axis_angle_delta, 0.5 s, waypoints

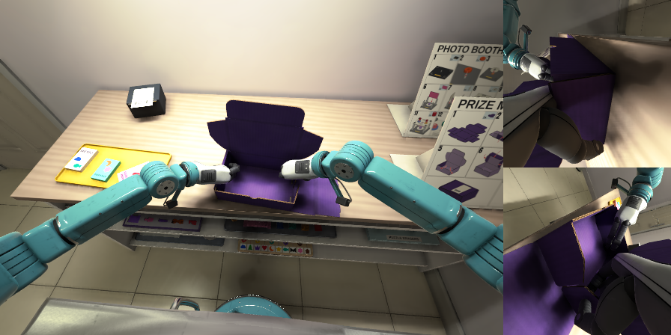R 512 -94 28, 44 -8 -89, 6 100 -6, 0, tips 17 36 107, 20 50 108, 6 45 61. L 525 121 27, 77 -6 -64, 5 100 -4, 22, tips 15 -28 125, 21 -65 126, 4 -65 125. Base. Head 5 54. Camera 149 5 564, 58 5 -81, 8 -100 0

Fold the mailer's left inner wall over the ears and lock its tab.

right position: -0.1 -0.1 -1.1; rotation: 0.39 0.92 0.06 0.2; thumb: 0.4 2.4 -1.5; index: 0.4 -1.8 -1.6; middle: 0.0 -0.1 0.2
left position: 0.0 0.2 -1.7; rotation: 0.22 -0.96 -0.19 2.8; thumb: 0.0 0.0 0.0; index: 0.1 0.1 0.0; middle: 0.0 0.1 -0.1
base: 0.0 0.1 0.0
head: -0.8 0.2
